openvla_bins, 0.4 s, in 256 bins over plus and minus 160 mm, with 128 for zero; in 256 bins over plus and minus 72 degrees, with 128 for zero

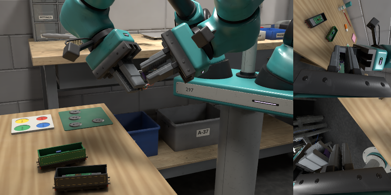R -26 -26 628, 56 80 -20, -70 59 41, 6. L 7 -48 603, -88 48 -3, -47 -85 21, 14. Camera 329, 0 -95 -30

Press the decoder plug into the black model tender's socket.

128 128 128 128 128 128 41 128 128 128 128 128 128 28
